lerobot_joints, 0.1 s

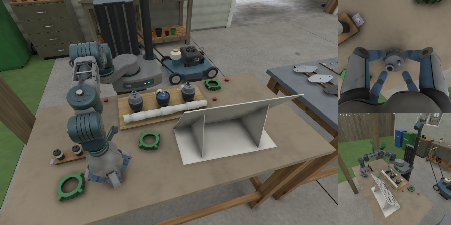R joints 48 -47 56 50 0 74 -18, 693 -137 46, 0 0 -100, 96 29 0, 70, tips 0 -45 157, 44 0 157, 0 44 157, -44 0 157. Torso joints 585. Base. Camera 1021 -12 647, -67 19 -72, 28 96 -1
{"j1.pos": 48.0, "j2.pos": -46.5, "j3.pos": 55.9, "j4.pos": 50.4, "j5.pos": 0.2, "j6.pos": 73.7, "j7.pos": -18.2, "grip.pos": 44, "thumb_x.pos": 0.0, "thumb_y.pos": -44.7, "thumb_z.pos": 156.8, "index_x.pos": 44.2, "index_y.pos": 0.0, "index_z.pos": 156.7, "middle_x.pos": 0.0, "middle_y.pos": 44.3, "middle_z.pos": 157.0, "ring_x.pos": -43.7, "ring_y.pos": 0.0, "ring_z.pos": 156.9, "t1.pos": 584.8, "forward.pos": 0.0, "left.pos": 0.0, "turn_left.pos": 0.0}

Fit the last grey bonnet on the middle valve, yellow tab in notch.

{"j1.pos": 48.8, "j2.pos": -47.4, "j3.pos": 57.2, "j4.pos": 50.6, "j5.pos": 0.1, "j6.pos": 72.0, "j7.pos": -18.0, "grip.pos": 44, "thumb_x.pos": 0.0, "thumb_y.pos": -45.1, "thumb_z.pos": 157.8, "index_x.pos": 45.1, "index_y.pos": 0.0, "index_z.pos": 157.7, "middle_x.pos": 0.0, "middle_y.pos": 44.5, "middle_z.pos": 158.0, "ring_x.pos": -45.0, "ring_y.pos": 0.0, "ring_z.pos": 157.8, "t1.pos": 584.8, "forward.pos": -0.1, "left.pos": 0.0, "turn_left.pos": 0.0}
